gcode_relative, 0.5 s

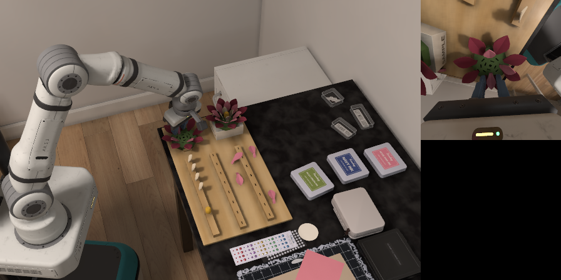R 425 319 47, -21 18 -96, -66 -75 0, 23. Base. Camera 642 -741 1258, -7 64 -76, 100 9 -2

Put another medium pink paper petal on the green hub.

G91 G1 X10.1 Y5.6 Z26.0 A-1.4 B-2.7 C-11.5 S19.9
